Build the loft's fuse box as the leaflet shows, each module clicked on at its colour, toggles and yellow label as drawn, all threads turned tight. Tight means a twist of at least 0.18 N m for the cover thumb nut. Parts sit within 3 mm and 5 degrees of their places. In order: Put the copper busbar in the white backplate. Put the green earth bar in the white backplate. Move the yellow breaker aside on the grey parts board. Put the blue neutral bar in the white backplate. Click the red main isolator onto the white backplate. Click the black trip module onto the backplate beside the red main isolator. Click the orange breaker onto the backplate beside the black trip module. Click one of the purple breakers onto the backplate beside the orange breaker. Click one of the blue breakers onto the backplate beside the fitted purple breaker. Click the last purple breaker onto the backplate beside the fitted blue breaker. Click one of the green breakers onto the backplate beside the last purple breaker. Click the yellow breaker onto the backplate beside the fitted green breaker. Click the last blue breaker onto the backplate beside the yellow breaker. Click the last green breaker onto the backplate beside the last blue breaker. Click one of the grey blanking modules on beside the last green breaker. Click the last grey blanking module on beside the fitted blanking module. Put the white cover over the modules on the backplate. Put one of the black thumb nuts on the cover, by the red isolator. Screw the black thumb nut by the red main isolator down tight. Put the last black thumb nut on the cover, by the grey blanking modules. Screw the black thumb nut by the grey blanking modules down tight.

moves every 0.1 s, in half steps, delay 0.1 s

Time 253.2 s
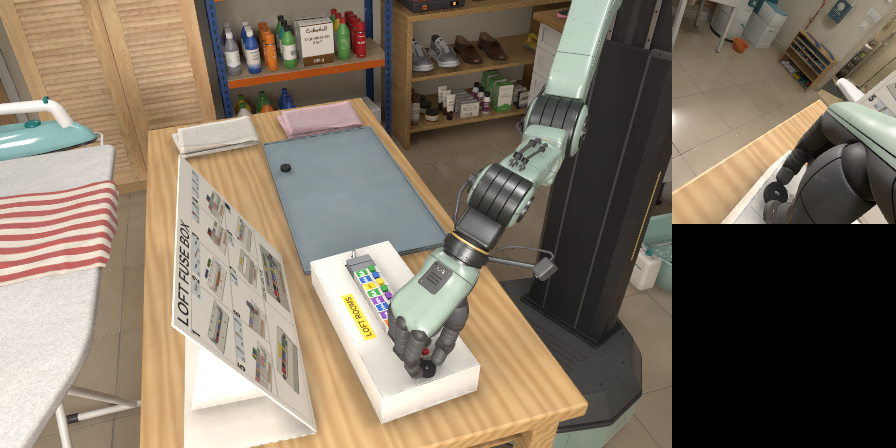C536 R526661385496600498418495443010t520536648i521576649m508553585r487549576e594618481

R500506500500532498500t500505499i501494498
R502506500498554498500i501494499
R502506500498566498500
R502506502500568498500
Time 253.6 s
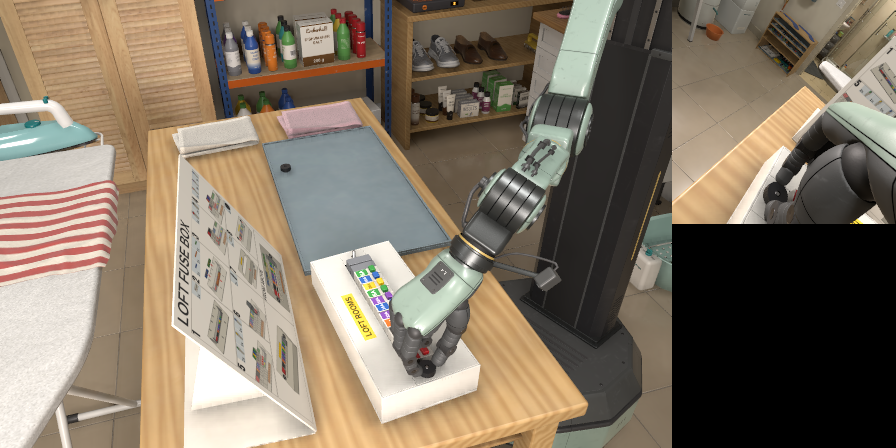C536 R526661385496600498408496462008t518537648i521575649m508553585r487549575e595615478

R500504502500546500500t504506499
R500504502502520500500t505507499i500493498
R500506504502506500500
Rt504508499i501492498m500500499r500500499
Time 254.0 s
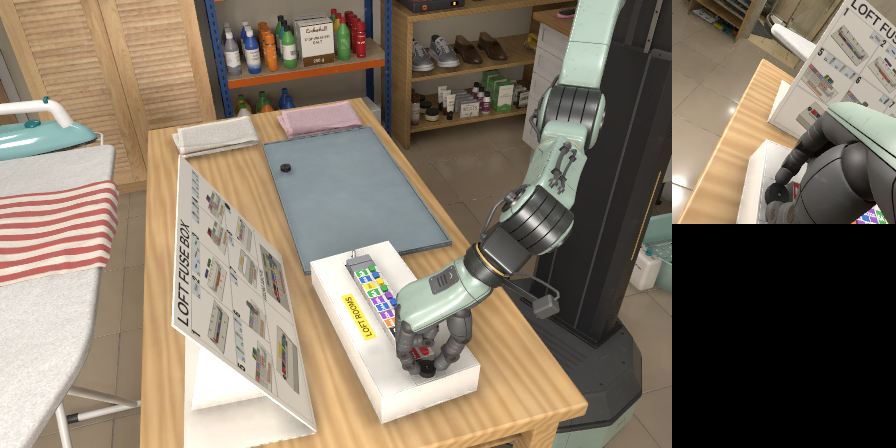C536 R526661385496600498400496494008t518537648i522575650m508553584r487549575e595608470

hold
hold
R500506504502490500500
R500508504502480500500t502506498i500494498
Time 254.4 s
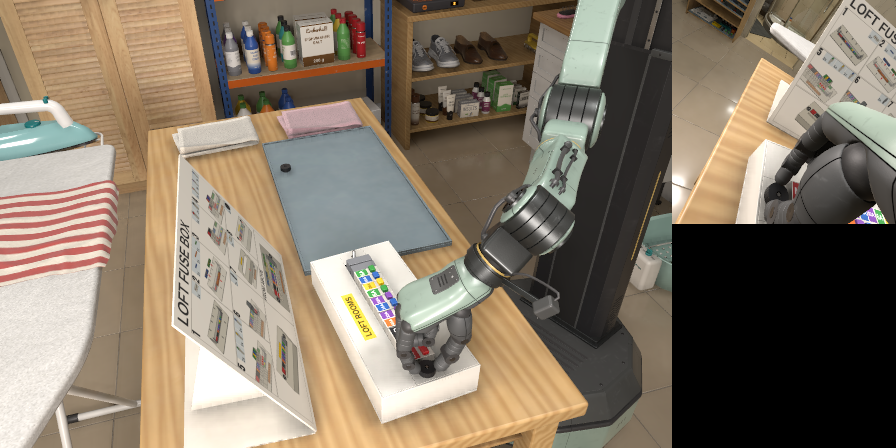C536 R526661385496600498400496493008t519537648i522575650m508553584r487549574e595608470

Rt501502499i500498499
R500508504500496500500t499500500i500501500
Rt499499500
R500506504502496500500t499499500i500501500
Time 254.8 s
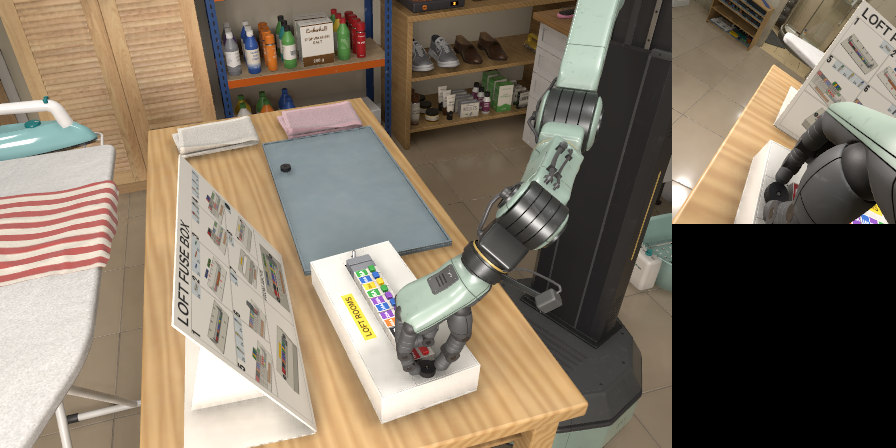C536 R526661385496600498401496484009t520536648i522576650m508553584r487549574e595611473

R500504502502476500500t499499500
R500502502502454500500i500501500
R500500502502444500500t500499500
R500498502500446500500t500499500
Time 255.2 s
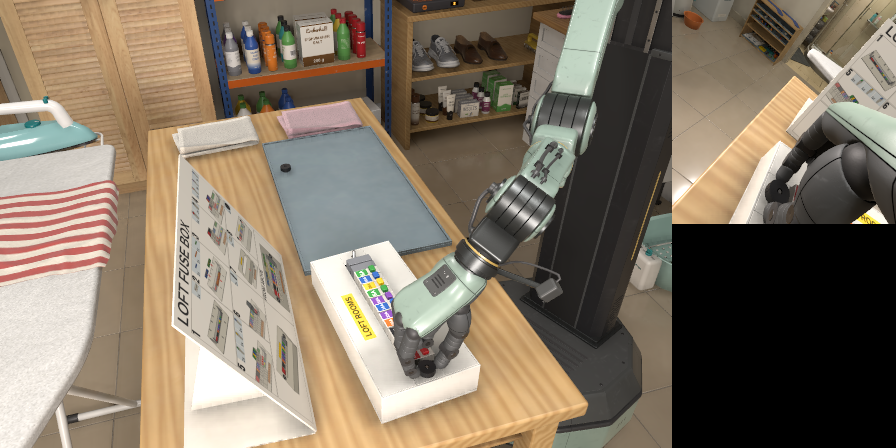C536 R526662386496600499408496461012t519535648i522578650m508553584r487549574e595614477

R500498500500466500500i500499500
hold
R500500498
R500500500498500500500t500501501i498500500m500500506r500499506
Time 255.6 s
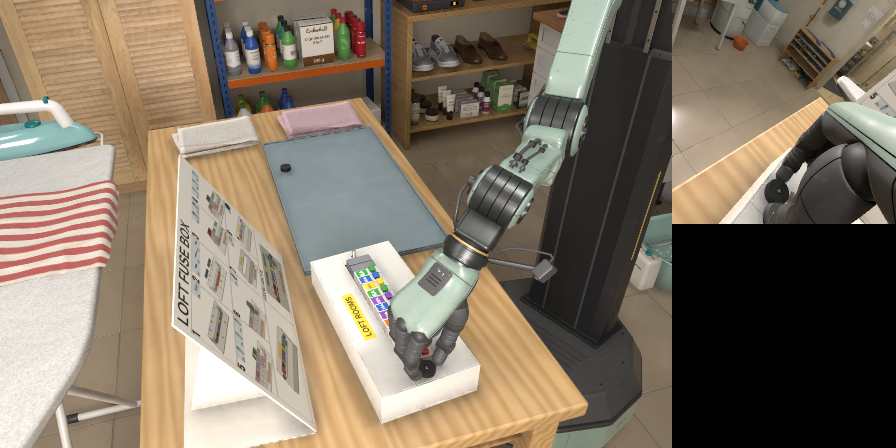C536 R526662386496600499418496443013t519534648i522579650m508553584r487549574e594618481

Rt501504500
Ri499501500
Ri501496499r500500501
Rt502515495i503483495m500500498r500500498
Rt503528490i505470490m500500496r500500496
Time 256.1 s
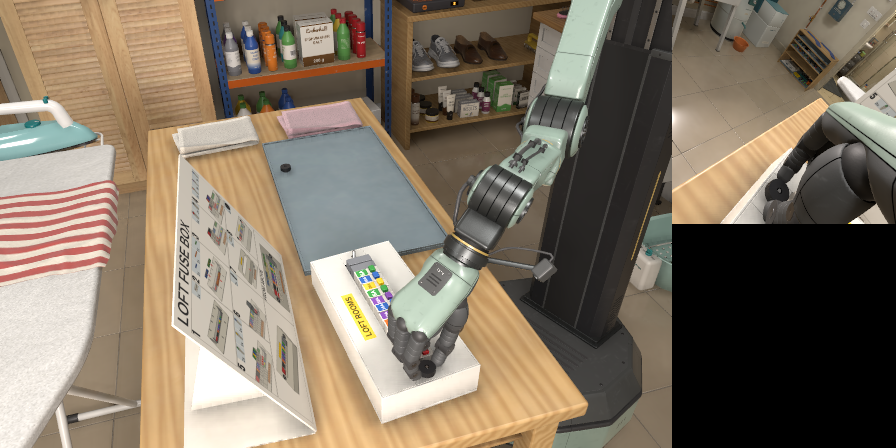C536 R526662386496600498418496443010t520536649i521578650m508553589r487548580e594618481

R500498500500504500500t504534486i506466486
R500498500500528500500m500500496r500500496
R500500498498552498500t503534486i506467486m500500496r500500497
R500498500498564498500m500500496r500500497
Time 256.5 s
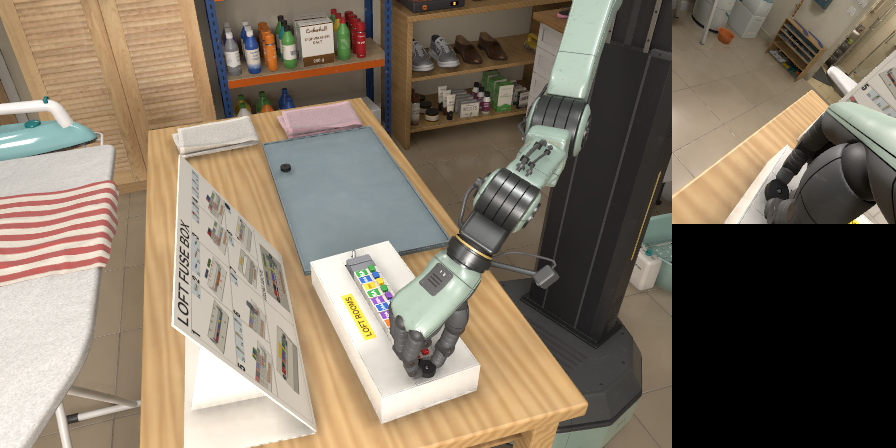C536 R526662386496600498413496451007t519538648i521576650m508553585r487548576e594617480

R500498502498568500500t507534486m500500496r500501497
R500498502500548502500
R500498506502520500500t514534486m500500496r500501497
R498498508
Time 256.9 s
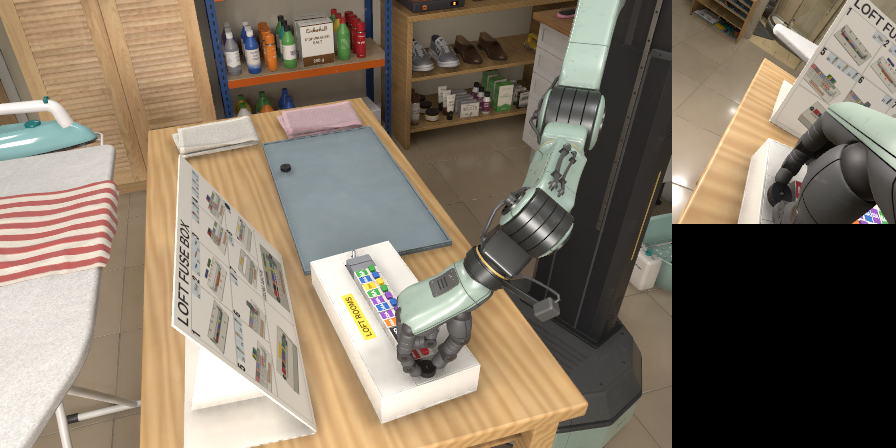C536 R526662385496600498400496494006t510539647i522574649m508553580r487549572e595609471

R500498506t517534486m500500497r500501497
Ri505469487m500501498
hold
Rt516534486r500501499
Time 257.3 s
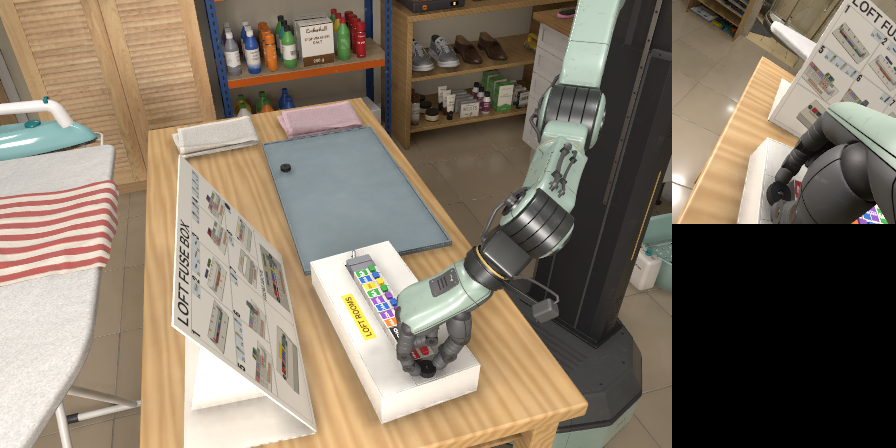C536 R526662385496600498400496494006t513539647i522575650m508553576r487550569e595608470

hold
hold
hold
Rt516535486i505469487
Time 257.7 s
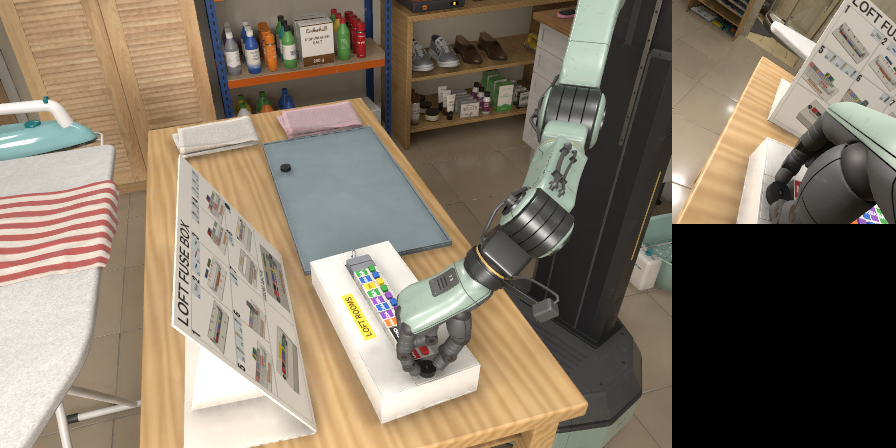C536 R526662385496600498400496494007t514538648i522575650m508554576r487551568e595608470

hold
hold
Rt516535485
hold
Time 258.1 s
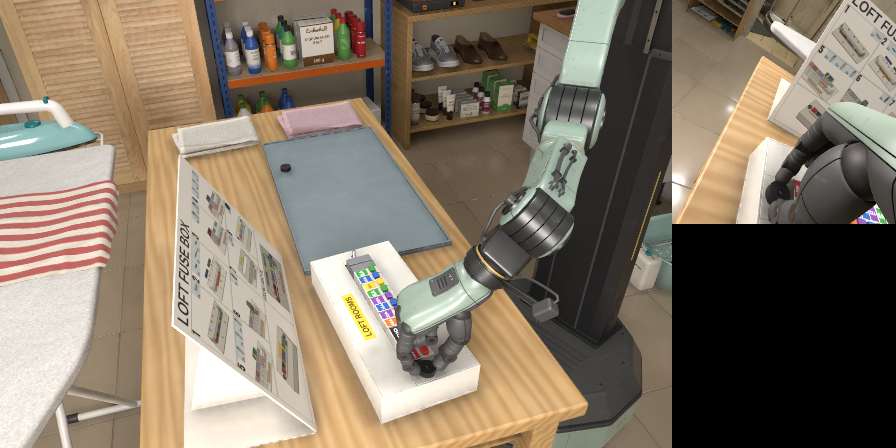C536 R526662385496600498400496494007t515538648i522575650m508554576r487551568e595608470

hold
R500500504500490500500
R500500504500482500500t513525491i503479492
R500498504500488500500t504509498i501492498
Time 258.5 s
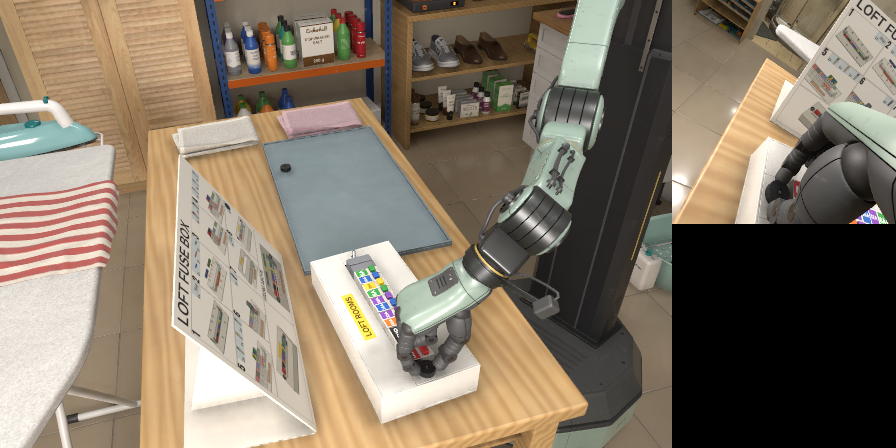C536 R526662385496600498401496488007t517538648i522575650m508554576r487551568e595609471

R500500502500496500500t498500500i500499500
R500500500t497499500i499500500
hold
Rt500500499i500500499
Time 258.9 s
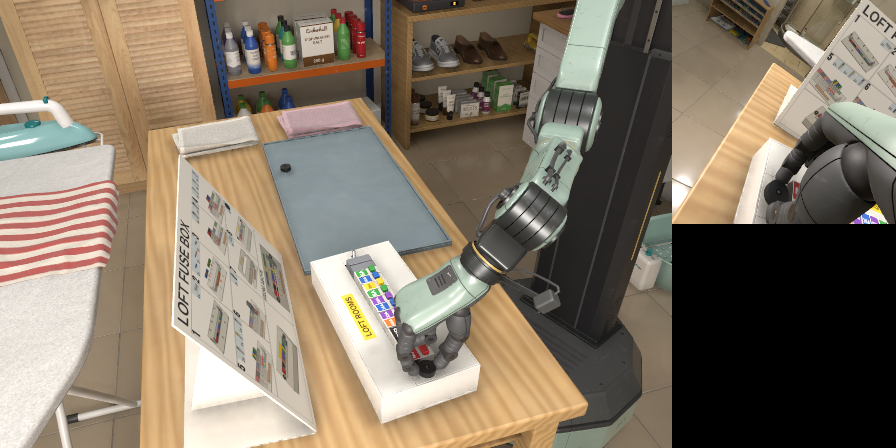C536 R526662386496600498401496485011t516536648i521577650m508554576r487551568e595611473

Rt500498499i500502499
Rt500497499i501503499
R500500500500496500500i500502500
R500500500502474500500m500499502r500499502
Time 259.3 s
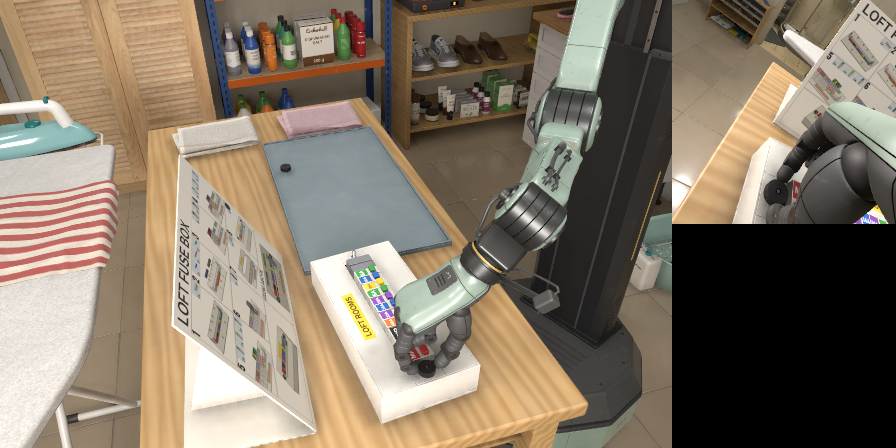C536 R526662386496600498401496485013t516534647i521579649m508554576r487551568e595611473

R500500500502452502500t502499501i499500501m500499507r500498506
R500498500500444502500t503499501r500497508
R498498502500446500500t503500501m500500507r500498508
R498500500500466500500m500500503
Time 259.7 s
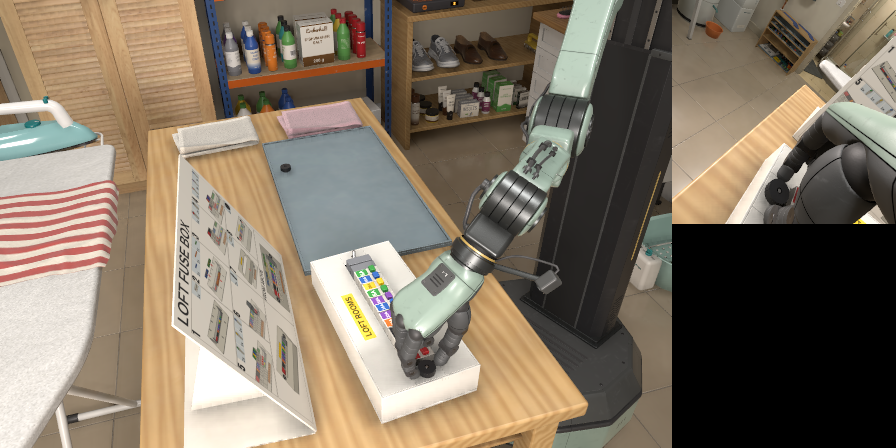C536 R527662386496600499412496452015t518532648i521580650m508553582r487549575e595616479

R500500498500488500500m500500503r500500503
Rm500500503
Rt501501500i500498500m499500505r500500502
Rt500504500i500495500
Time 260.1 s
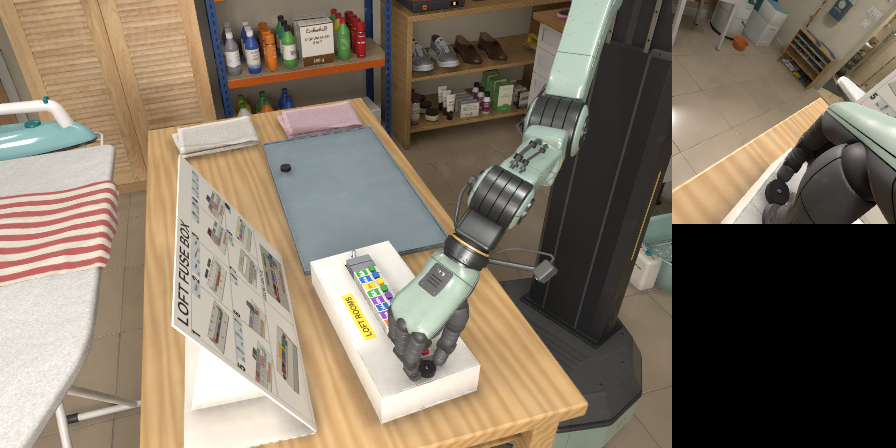C536 R527662385496600499418496443015t519533648i521580650m508552587r487548579e594618481

Ri500495500
Rt500504500i500499499
Rt500499500i500498499
R500500502t501512497i502485496m500500498r500500498
Rt503525492i505472491m501499496r500500496
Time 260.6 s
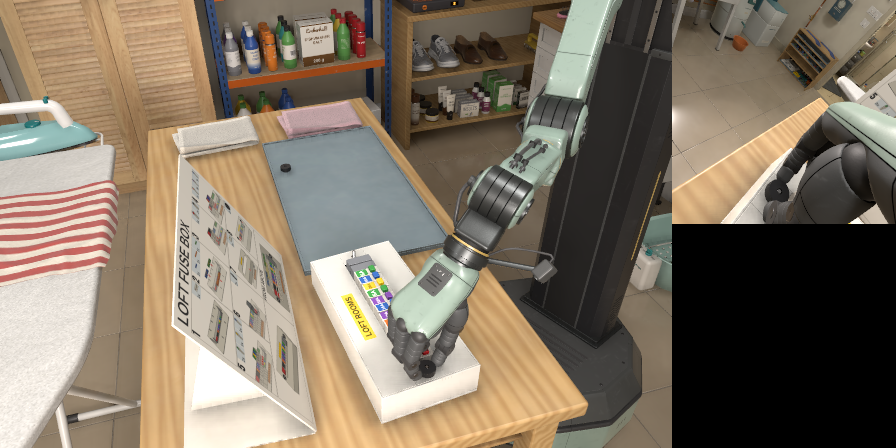C536 R526662386496600499418496443011t519535649i521578650m507553590r487548580e594618481

Rt504534486i507463484
R500498500500504500500m500500496r500500496
R502500500498528500500t504534486m500500496r500500497
R500498502498552498500m500500496r500500497
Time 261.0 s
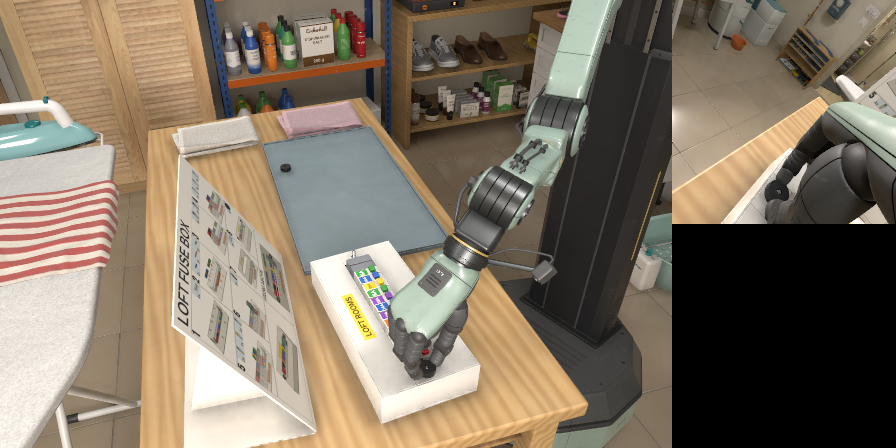C536 R526662386496600498415496447007t518538648i521575650m508552585r487548575e594618481

R502498500498564498500t507533487m500500496r500501497
R502500500498568500500m500500496r500501497
R502498500500550500500
Rt512534486i507466485m500500496r500501497
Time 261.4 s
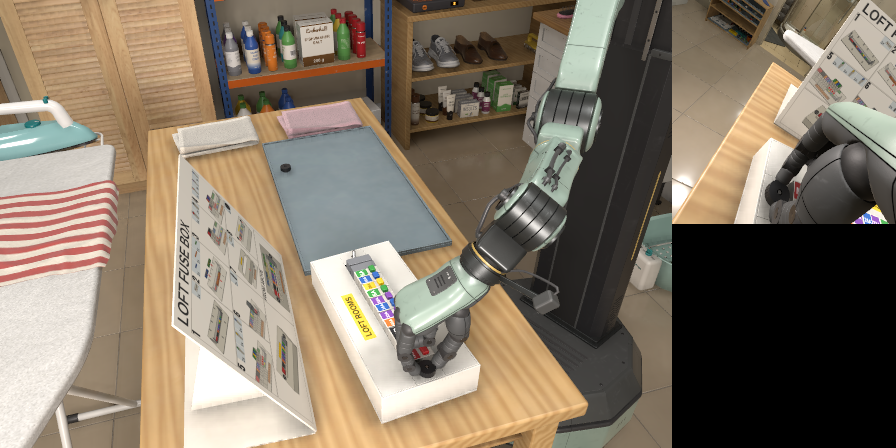C536 R526662385496600498401496490006t513538647i521574650m508552580r487549571e595611473

hold
hold
Rt515534486m500502499r500501498
hold
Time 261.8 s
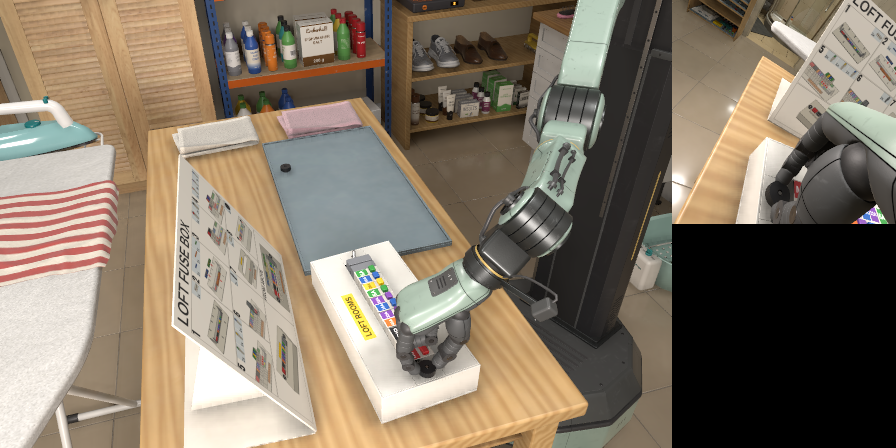C536 R526662385497600498400496494006t512538647i521574650m508552577r487550569e595608470

R500498504500502500500
Rt516534486r500501500
Ri506467486
hold
hold
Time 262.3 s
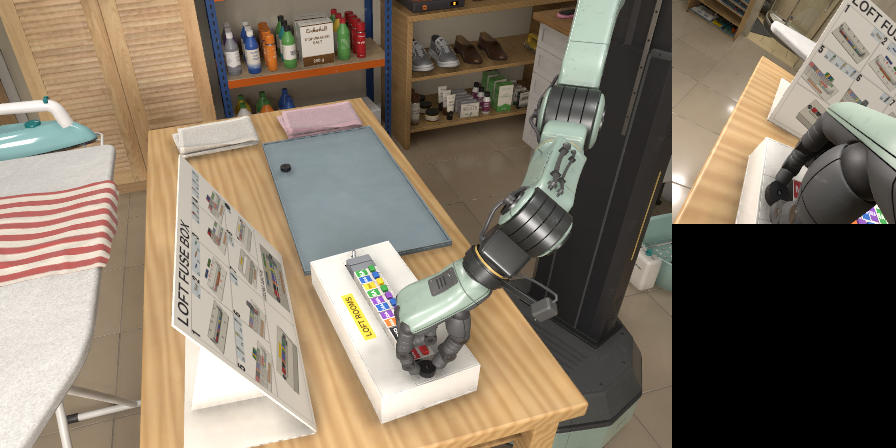C536 R526662385496600498400496494007t514538648i522574650m508554576r487552568e595608470

hold
Rt515534486i504468486
hold
R502498502500498500500t511522493i502478492
R502500502500488500500t503505499i501495499
R500500502502482500500t500499500i501500500
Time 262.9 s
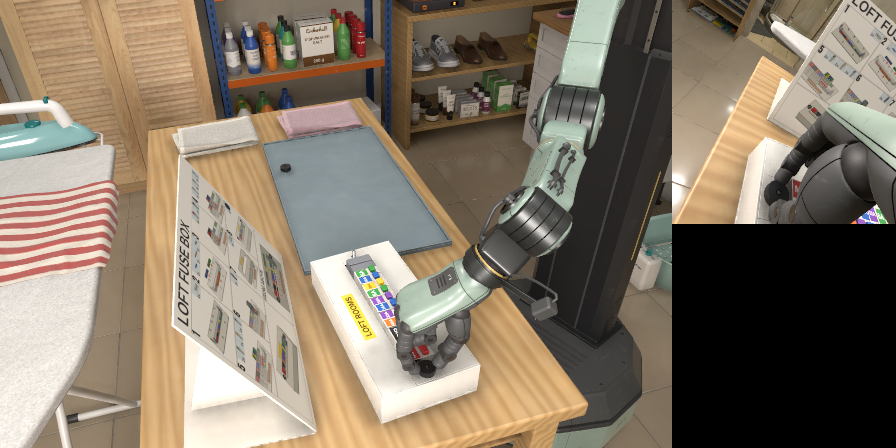C536 R526662386496600498400496493007t515538648i522574650m508554576r487552568e595609471

Ri501500500
R500500502500498500500t500499500i500500499
Ri500500499
Rt500497500i499503500
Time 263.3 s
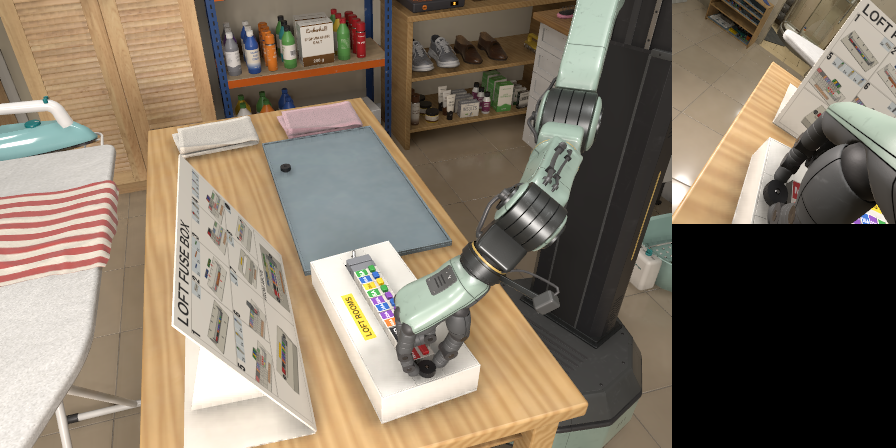C536 R526662386496600499401496485011t515536648i523577650m508554576r487552568e595611473

Rt500497499
R502498500500492500500
R500500498500470500500t501498500m500499504r500498504
R500502500502450500500t503499501i499500500m500498508r500497507
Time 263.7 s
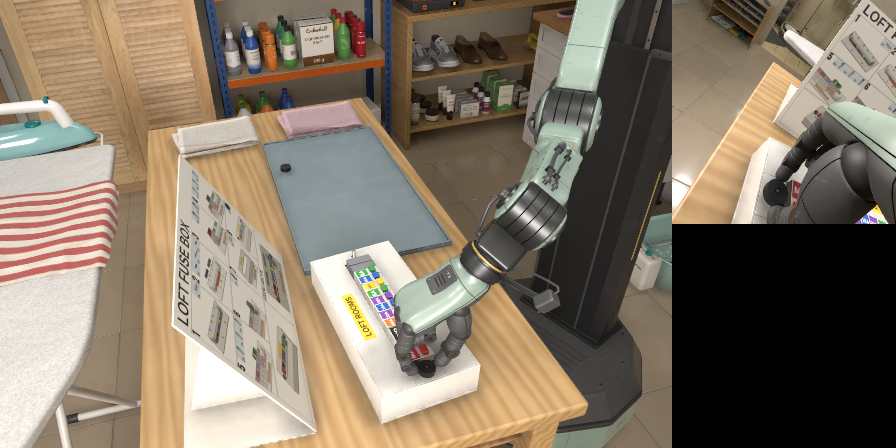C536 R526661386496600499402496483015t514533647i522579650m508554576r487552568e595612473

R498500502502442502500t504500501m500498509r500497508
R498498502500448502500i498500500m500500507r500499507
R500498500500470500500m500500503
Rm500500503
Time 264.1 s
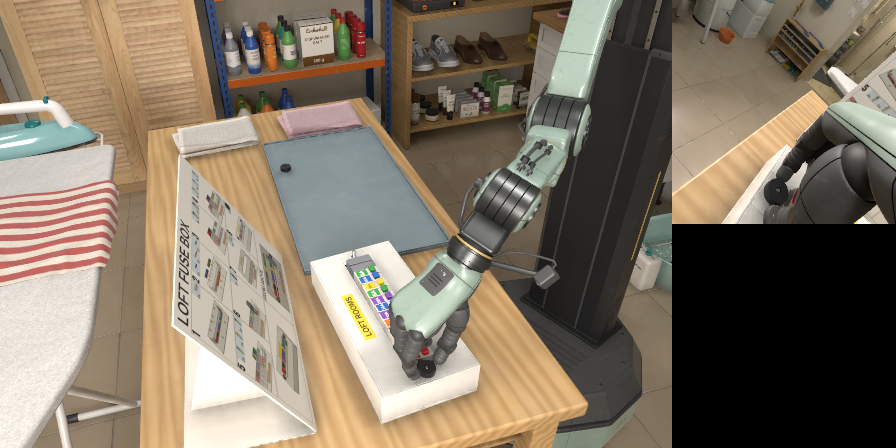C536 R526662386496600499415496447015t518532648i521580650m508552585r487548576e594617481

Rr500500501
Rt500501501i500496500m499500503r500500502
R498500502t501504501i501494500
Rt501504500i501497499
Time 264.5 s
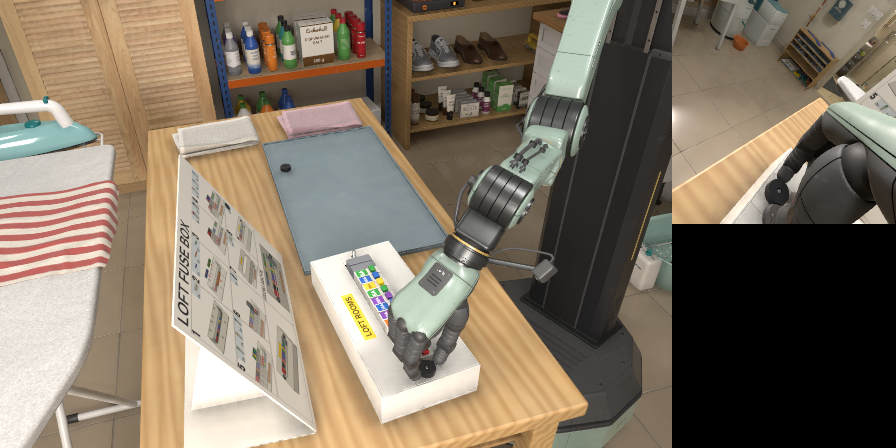C536 R526662386496600499418496443014t519532648i520579651m508552588r487548579e594618481

Rt500506499i500499499
Rt501505498i501492498m500500499r500500499
Rt501515496i502481495m500500497r500500497
Rt503526491i505469489m501500496r500500496
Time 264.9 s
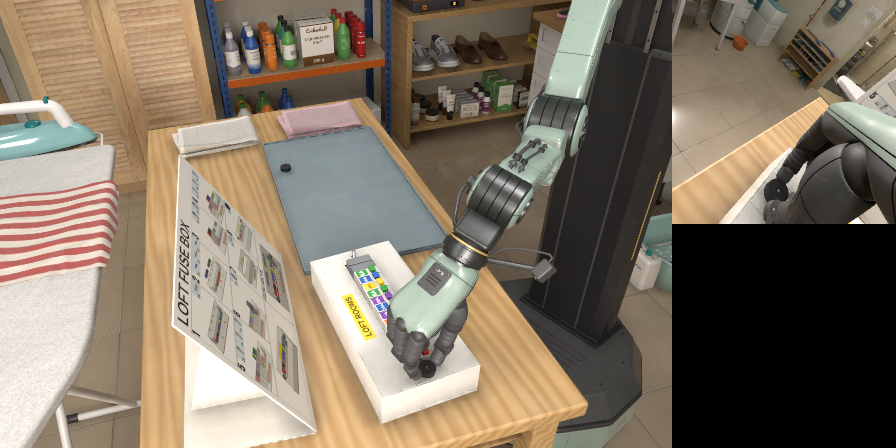C536 R526662386496600499418496443009t519537648i521577650m508552589r487549579e593618481

Rt504533487i507463484m500500496
R502498500498508500500t504533486m500500496r500500497
R504498500498532500500t504534486m500500496r500500497
R504500500498556498500m500500496r500500497
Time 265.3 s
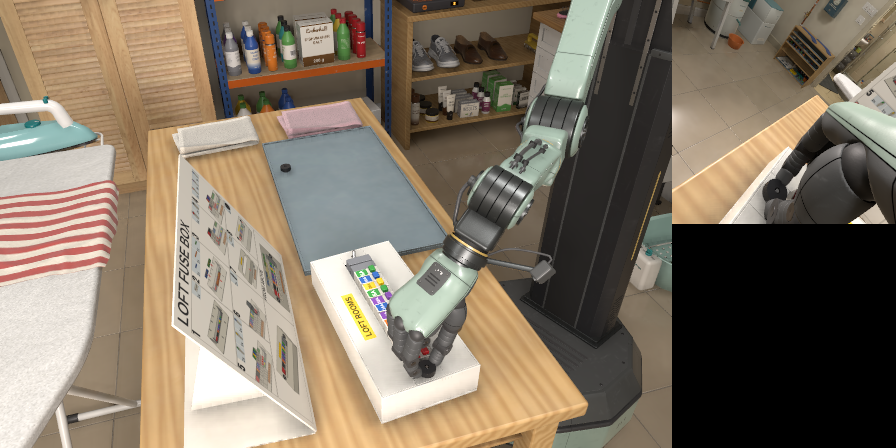C536 R526662386496600498414496448007t519538648i521575650m508552584r487549575e594618481

R502500498498566498500m500500496r500501497
R502498500500566500500t509533487m500500496r500501497
R502498500500542500500
R502498502500516500500t514531488i506467486m500501497r500501497
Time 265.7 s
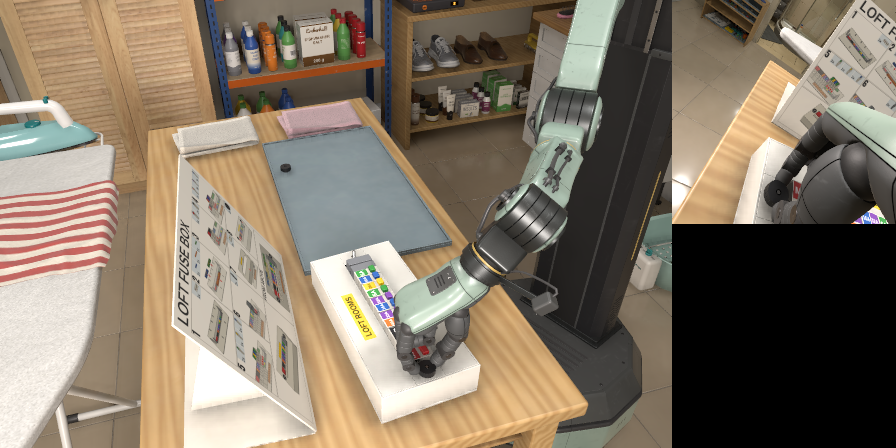C536 R526662386496600498400496491005t511539647i521574650m508553579r487550571e595610472

hold
Rt515528489i505471487m500501498r500501498
Rt513522493i503478491m500501498r500501498
Rt513521493
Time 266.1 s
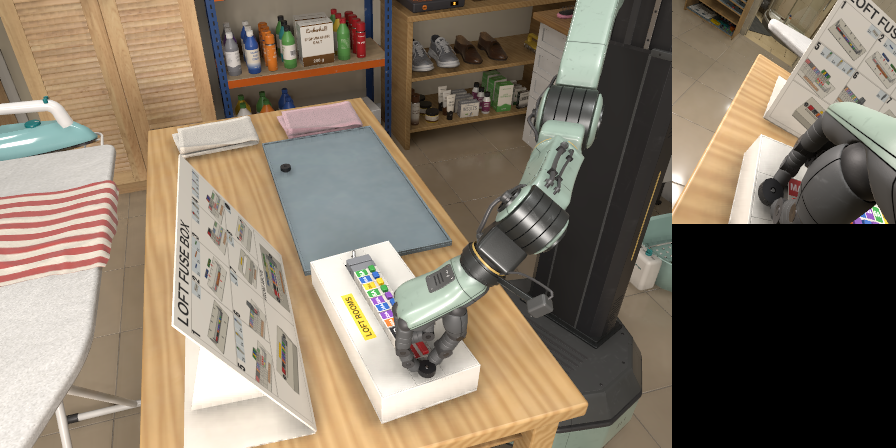C536 R526662387496600499400496495003t514541647i524572650m508554576r487551568e595609471

Rt510517495i501480493
R504498490500490500500t504507498i502493498m500500501r500500501
R506498492500480500500t500501500i502500500
R506498492498484500500t501500500i501500500
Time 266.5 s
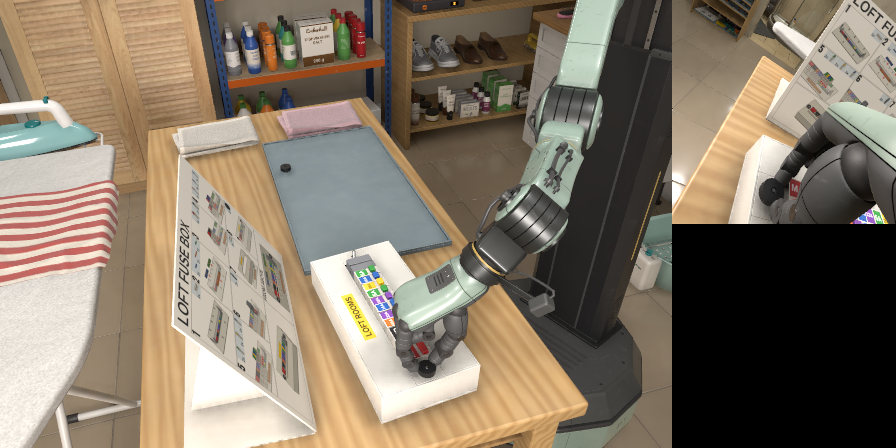C536 R526662387496600499401496490005t514540647i522573650m508554576r486551568e595610472

Rt501500500
Rt501500499i501498499
R504500494500500500500t502498500i502500499
Rt502496500i502501499
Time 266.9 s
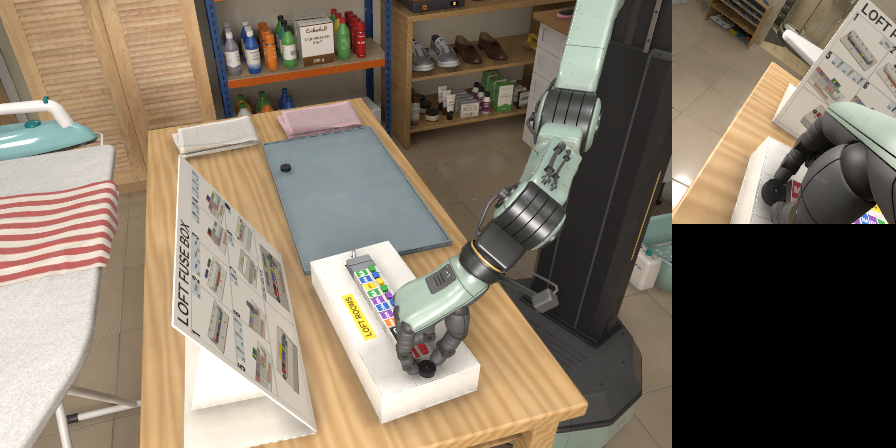C536 R526662386496600498401496485008t513538647i523576651m508554576r486551568e595612473

Rt503496500i502501499
R500498500
Rt501498500i500502500m500499502r500499502
R498490502500492500500t502497501i497504500m500499506r500498506
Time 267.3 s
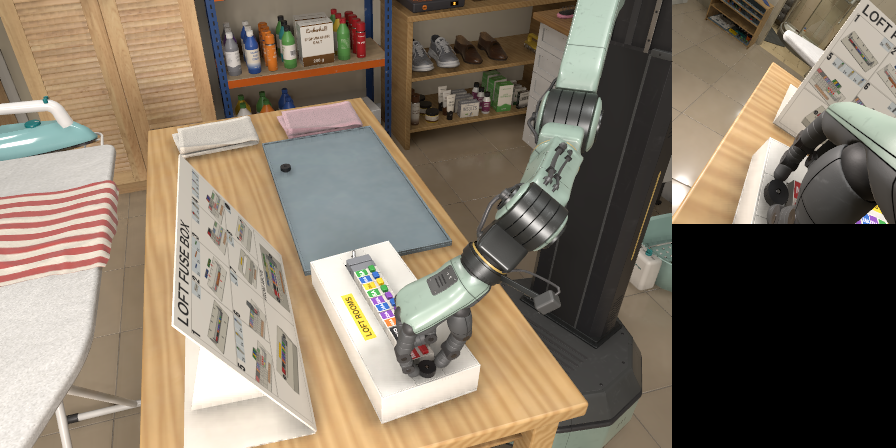C536 R526662386496600498401496485013t515534647i525578649m508554576r486551568e595611473

R500480502500486500500t503496501i496504500m500500507r500497508
R500474500500484500500t503497501i496503500m500500507r500498507
R500472500502482500500t502497501i497502501m500500507r500499505
R500478498502482500500m500500503r500500503
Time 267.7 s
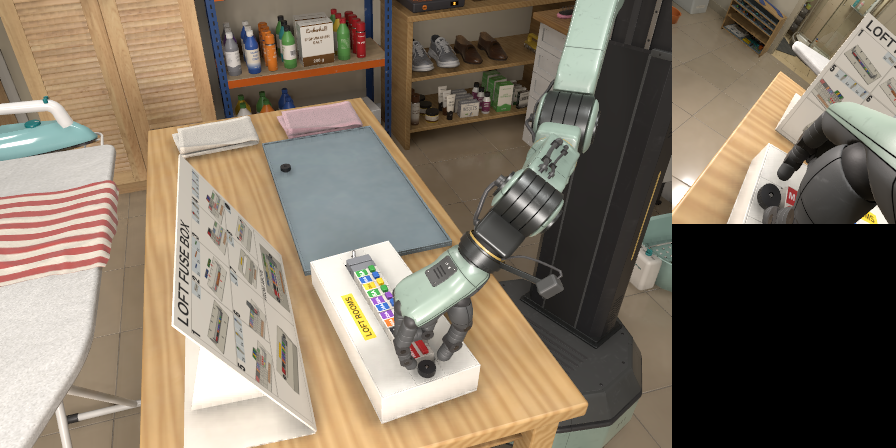C536 R526657386496600498403496475018t518530648i521582650m508553584r487548577e595613475

R500486500500484500500i499501500m500500503
R500494500500490500500m500500502r500500501
Rt501500500
Rm500499502
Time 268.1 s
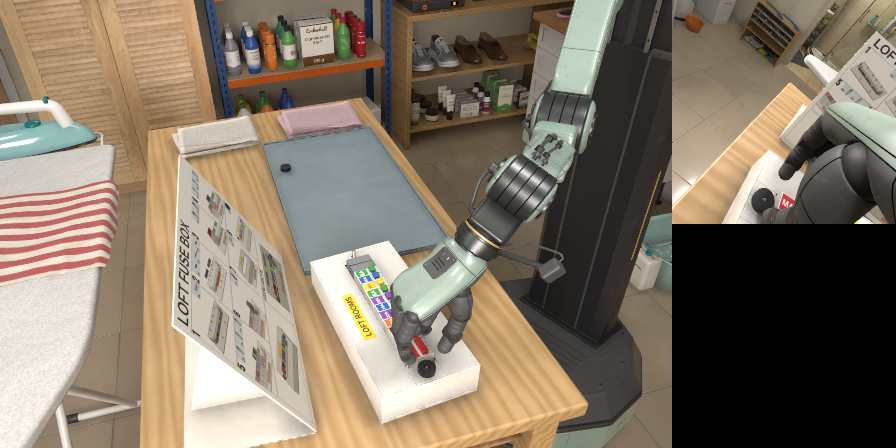C536 R526655386496600499406496466021t519529649i520584650m508553588r487548579e595614476

hold
R500502500500498500500t500502500i500499500
R500512500500488500500t500504500i500496500
R500524500500474500500t501508499i501492499m500500499
R502532498500468500500t500501500i500499500m500501500
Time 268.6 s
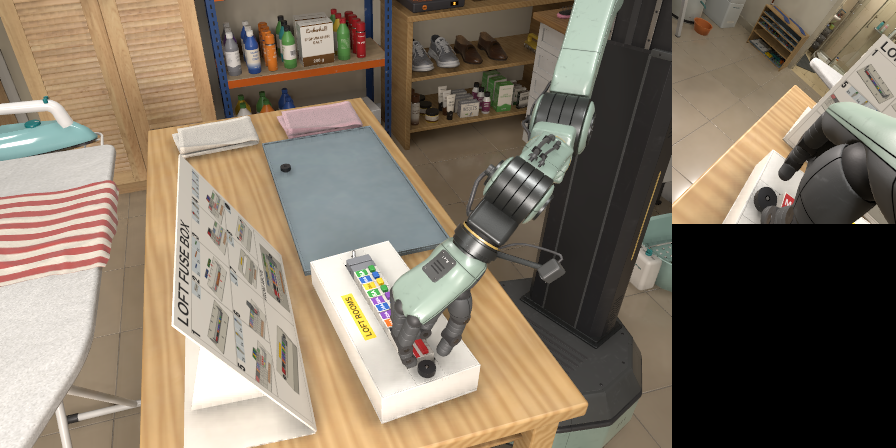C536 R526657386496600499409496459017t520531649i520582650m508552590r487548579e594615477

R500530498500470500500t500501500i500499500
R500520500500480500500t500498500
R500506500
hold
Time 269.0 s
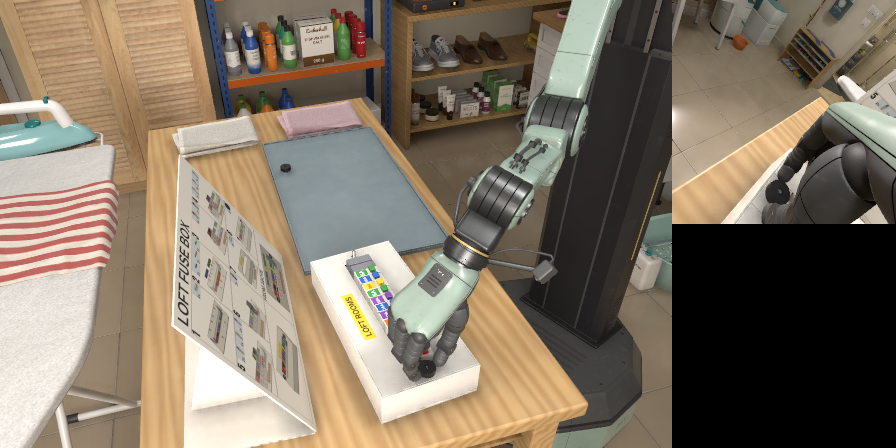C536 R527662385497600499418496443014t520533648i520580650m508553590r487548579e593617481

Rt500501500
Rt500504500i501496500
hold
Rt499504500i500496500
Rt500503499i500496499
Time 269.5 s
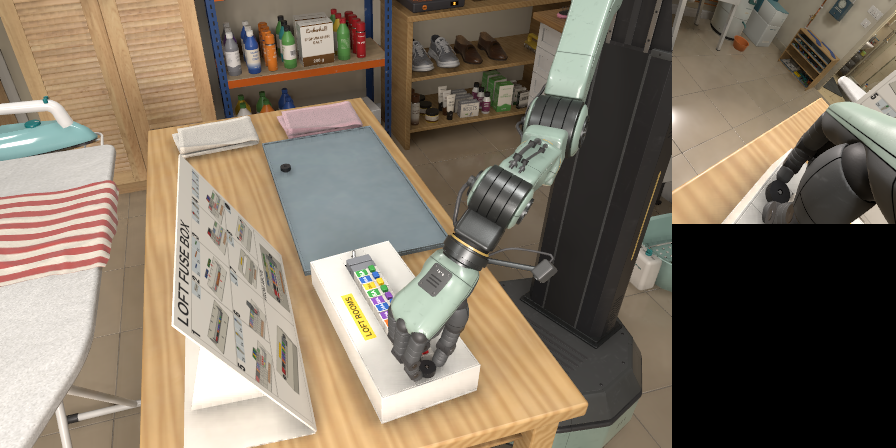C536 R526662385497600498418496443011t520535648i521578650m508553590r487548579e593618481

Rt501514496i502485495m500499497r500501498
Rt503525491i505474490m500499496r500500496
Rt503530489i505469488
R500498500500502500500t503531488i505470487m500500496r500500497
R500498500498524500500i505469487m500500496r500500497
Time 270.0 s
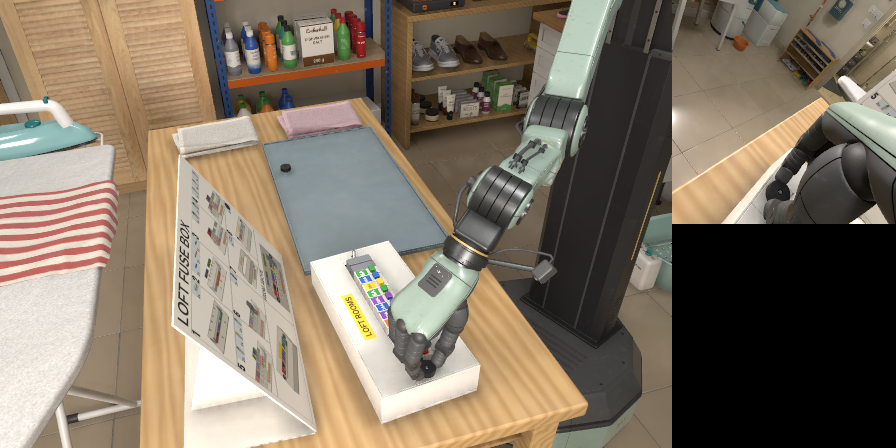C536 R526662385497600498418496443007t520537648i521576649m508552586r487548576e593618481

R500500502498550500500t504533487i506468486m500500496r500500497
R500500500498564500500m500500496r500501497
R500500500498568500500i501468486m500500496r500501497
R500498504500552500500t509532487m500500496r500501497
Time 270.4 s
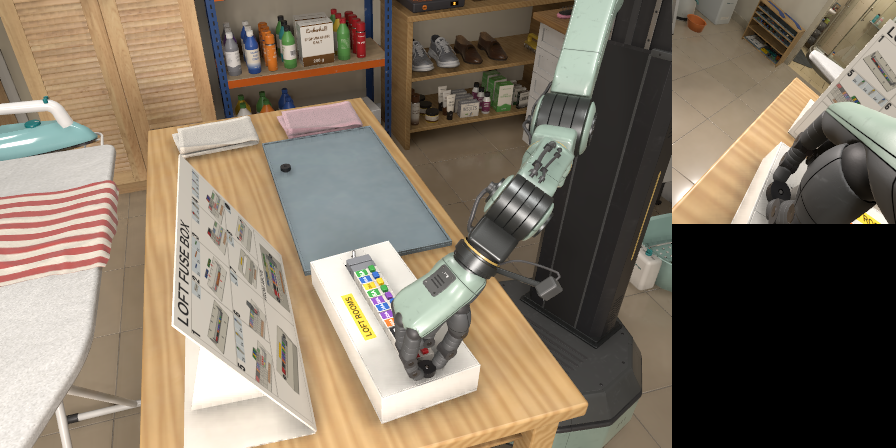C536 R527662385497600498404496472006t516538647i524575649m508552581r487549572e595614476

hold
Rt514532487m500501497r500501497
hold
hold
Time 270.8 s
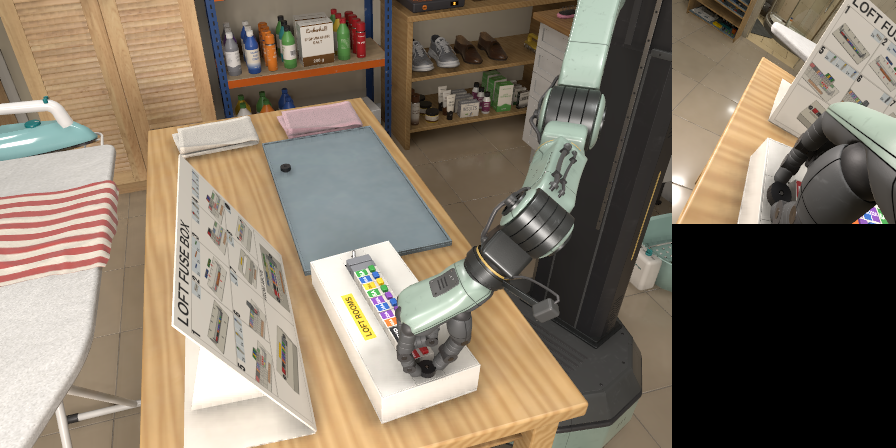C536 R526662385496600498400496494006t513538647i523574649m508552577r487550569e595608470

R500498504500502500500t514533487i504469486m500501499r500502499
hold
Rt515533486
hold
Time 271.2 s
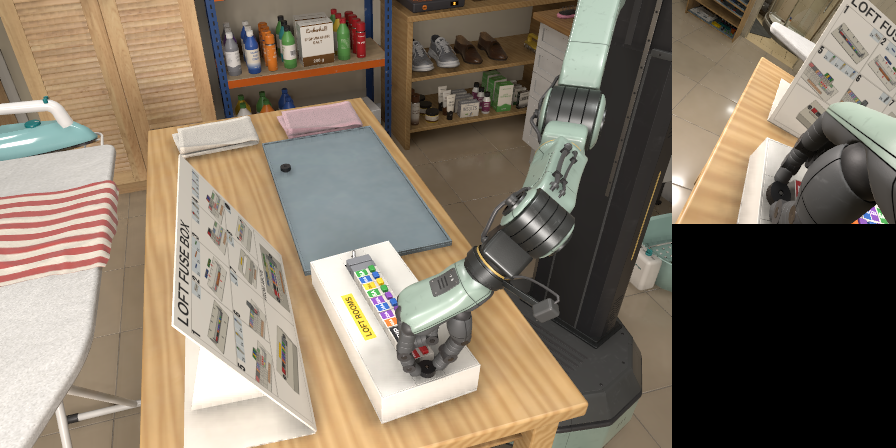C536 R526662385496600498400496494007t514538647i522574649m508554575r486552567e595608470

hold
Rt516533486
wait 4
R502500500500500500500t516534486i504469487
R500500500502490500500t516529489i503474490
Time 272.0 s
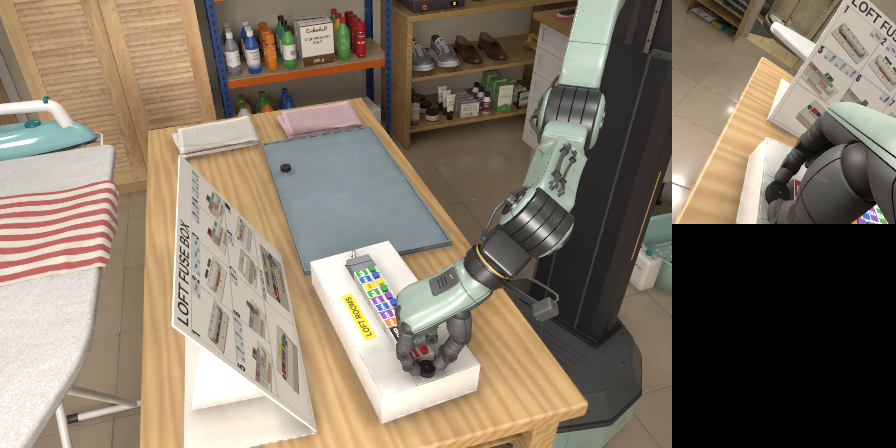C536 R526662385496600498400496494007t516538648i522574649m508554575r486552567e595609471

R500498502502482500500t512520494i501482494
R500500500500488500500t503507498i500494498
Rt496500500i501500500
R502500500500500500500
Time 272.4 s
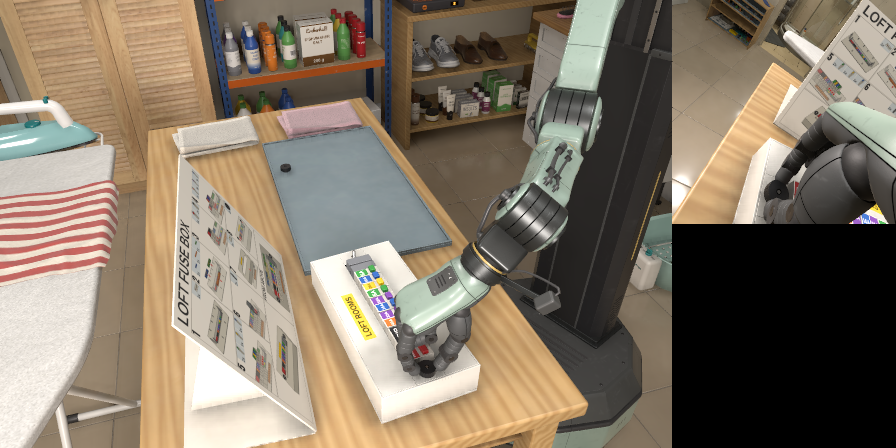C536 R526662386496600499401496485009t519537648i522576650m508554575r486552567e595611473

Rt498500500i500500499
R500500500t499500499i500500499
R500500500t499498499i499501499
Rt499498499
R500498500500496500500
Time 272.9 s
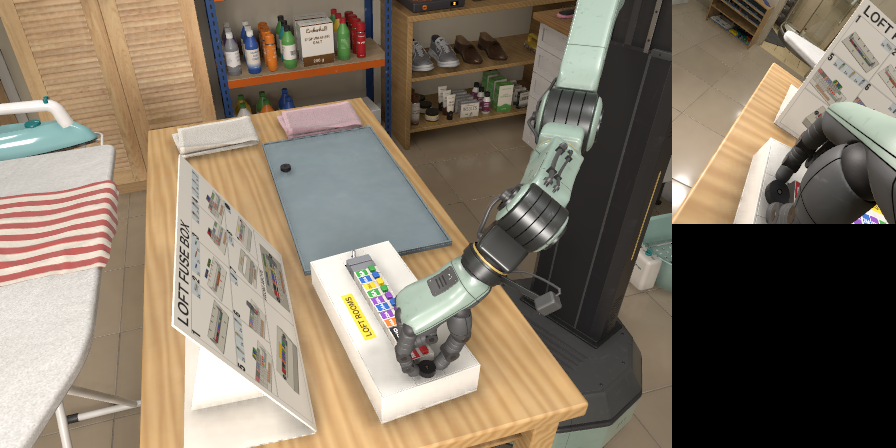C536 R526662385496600499401496485012t516535648i522578649m508554575r486552567e595611473

R500500500500476500500
R500500500502452500500
R500500502502442500500
R498498502500446500500i501500500
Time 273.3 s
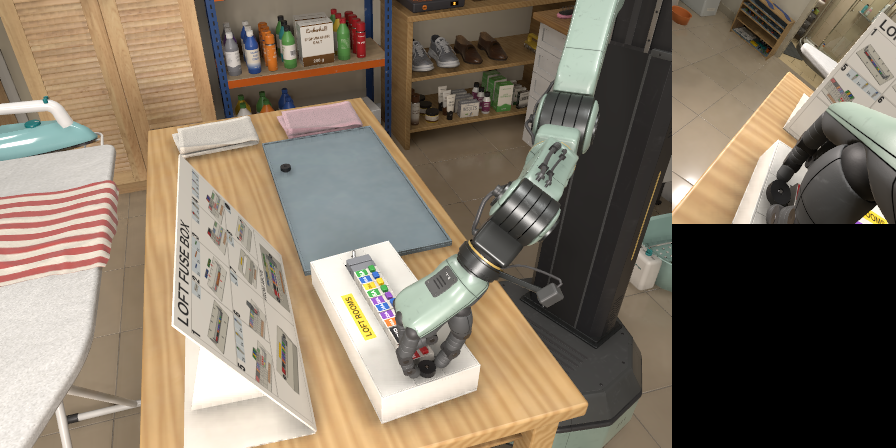C536 R527662385496600499406496467014t516534647i521579649m508554575r486552567e595614476

R500500500498466500500
R500500500498488500500i501499501
R500500500500498500500
Rt504498502i498502501m499498514r500496513
